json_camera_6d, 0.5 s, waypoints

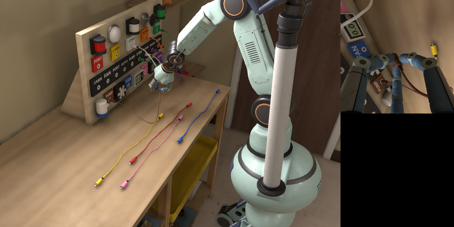R -61 -119 1514, -34 49 81, 5 86 -50, 11, tips 0 -15 145, 11 6 145, -11 6 145. Base. Camera 877, 4 -83 -56
{"arm": {"position": [-0.061, -0.119, 1.514], "rotation": [0.940, 0.131, 0.314, 0.047, 0.864, -0.502], "gripper": 0.011, "thumb": [0.000, -0.015, 0.145], "index": [0.011, 0.006, 0.145], "middle": [-0.011, 0.006, 0.145]}, "base": [0.000, 0.000, 0.000]}

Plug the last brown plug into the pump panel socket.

{"arm": {"position": [-0.015, -0.199, 1.504], "rotation": [0.646, -0.023, 0.763, 0.150, 0.984, -0.098], "gripper": 0.000, "thumb": [0.000, -0.003, 0.139], "index": [-0.007, -0.002, 0.133], "middle": [0.006, -0.002, 0.134]}, "base": [0.000, 0.000, 0.000]}
